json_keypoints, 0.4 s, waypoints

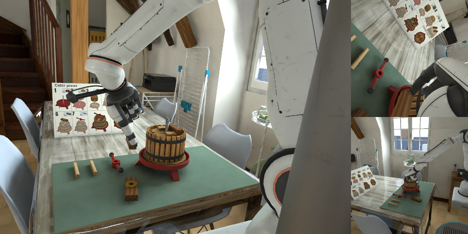R 574 161 193, -4 -42 -91, 100 -9 0, 58, tips 21 12 177, 21 120 178, 9 63 89, -15 60 80, -31 59 72. Base. Camera -160 338 463, 88 -40 -25, -39 -92 9
{"arm": {"points": [578.6, 211.3, 301.9, 535.2, 164.8, 193.0, 612.6, 157.8, 192.9], "thumb": [21.2, 12.4, 176.5], "index": [21.1, 119.8, 177.9], "middle": [9.2, 63.0, 89.1], "ring": [-14.5, 59.9, 79.7], "little": [-31.1, 59.4, 72.3]}, "base": [0.0, 0.0, 0.000]}

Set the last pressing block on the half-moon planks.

{"arm": {"points": [632.2, 116.4, 339.9, 602.7, 64.8, 231.1, 665.3, 66.8, 231.2], "thumb": [21.6, 32.0, 175.5], "index": [22.4, 101.0, 177.0], "middle": [9.1, 63.0, 89.0], "ring": [-14.9, 60.3, 79.5], "little": [-30.5, 59.3, 72.1]}, "base": [-0.1, -0.1, 0.000]}
